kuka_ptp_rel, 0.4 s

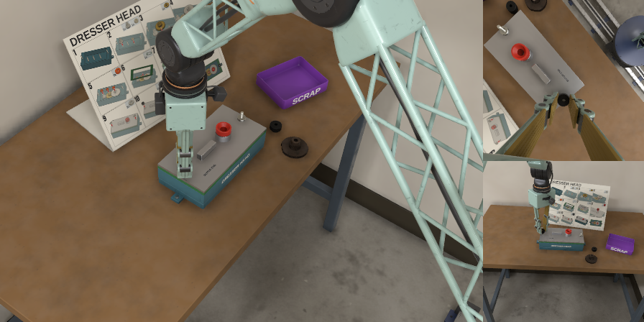R joints 13 45 95 0 39 -56, 833 -192 107, 0 0 -100, -67 74 0, 28. Torso joints 148. Camera 202 599 1249, 35 -57 -74, -81 -58 7

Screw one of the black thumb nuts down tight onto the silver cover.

PTP_REL {A1 0.02, A2 -0.05, A3 0.17, A4 0.14, A5 -0.36, A6 34.48}
GRIP(17.8)
